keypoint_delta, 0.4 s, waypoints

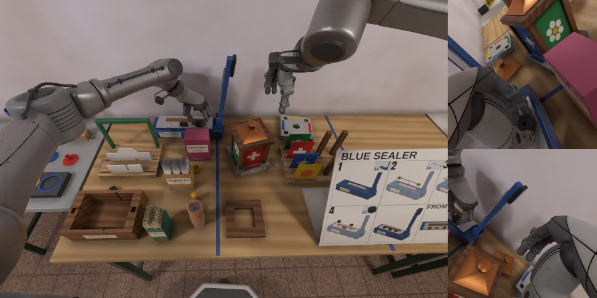R 136 331 445, 0 100 0, -15 0 99, 64, tips 12 11 134, 26 91 135, 7 91 136, -11 43 71. L -105 572 611, -1 100 1, -100 -1 -2, 18, tips 16 -35 134, 26 -70 136, 7 -68 134, -11 -45 61. Base. Head 2 50. Camera 655, 0 77 64, 100 0 0

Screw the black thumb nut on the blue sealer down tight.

R501500500500500496498500504t500499500i500500500m500500500r500500499 L501500501497499509503499485t500501500i500499500m500499500r500501500 B500500500
